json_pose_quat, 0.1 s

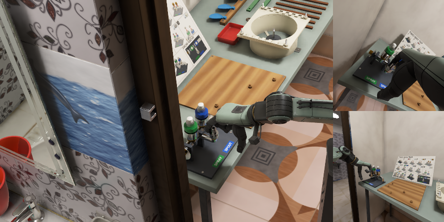R 107 411 82, 11 20 -97, 45 86 23, 67, tips 20 -1 149, 19 117 149, 8 53 89, -13 48 80. Camera -1084 283 1347, 71 18 -68, 15 -98 -10
{"arm": {"position": [0.107, 0.411, 0.082], "rotation": [0.029, 0.237, 0.965, 0.111], "gripper": 0.067, "thumb": [0.020, -0.001, 0.149], "index": [0.019, 0.117, 0.149], "middle": [0.008, 0.053, 0.089], "ring": [-0.013, 0.048, 0.080]}}

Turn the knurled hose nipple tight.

{"arm": {"position": [0.114, 0.399, 0.081], "rotation": [0.030, 0.239, 0.964, 0.110], "gripper": 0.052, "index": [0.018, 0.106, 0.150]}}
